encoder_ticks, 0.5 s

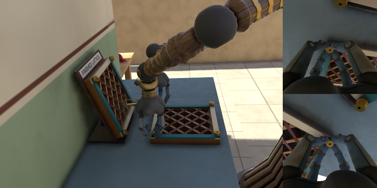R joints 26 38 -69 84 35 -98 147, 670 -59 59, -1 0 -100, -22 -98 0, 19, tips 0 -20 179, 20 0 178, 0 20 179, -19 0 179. L joints 39 79 -121 89 78 -59 -159, 674 218 59, 0 0 -100, 82 -58 0, 19, tips 0 19 179, 19 0 179, 0 -19 179, -20 0 178. Torso joints 509. Base. Camera 527 1216 713, 16 -89 -42, -99 -14 -9
2341,2476,1262,3004,2449,936,3717,19,0,-20,179,20,0,178,0,20,179,-19,0,179,2491,2948,672,3059,2930,1373,242,19,0,19,179,19,0,179,0,-19,179,-20,0,178,509,0,0,2048

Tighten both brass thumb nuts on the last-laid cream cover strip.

2341,2482,1255,3003,2457,937,3674,26,0,-23,179,23,0,178,0,24,180,-23,1,179,2495,2945,679,3060,2929,1366,288,26,0,23,179,23,0,178,0,-23,178,-23,0,178,509,0,0,2048
